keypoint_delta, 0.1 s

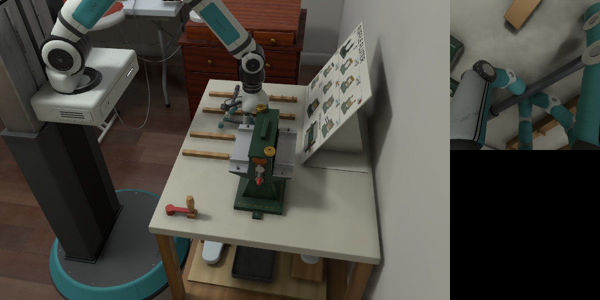R 52 826 1026, 0 100 0, 41 0 91, 10, tips 0 -13 132, 99 -32 140, 7 11 133, -7 11 133, -100 -33 140. Base. Camera 835, -3 67 74, 100 5 0

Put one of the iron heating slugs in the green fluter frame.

R500499500505499510496499491t500504497i493502504m498497498r502497497l500500500
